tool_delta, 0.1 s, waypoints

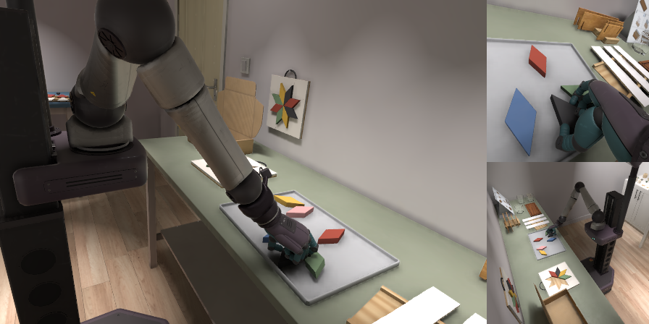R 151 452 594, 8 96 26, 97 -1 -25, 23, tips 16 20 107, 17 73 107, 6 43 74, -10 40 66, -21 39 59. Base. Camera 465, 3 35 94, 100 -8 0

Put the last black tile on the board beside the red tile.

R502499495501500500485t501503499i500496499m500500498r500501498l500500499 B500500500
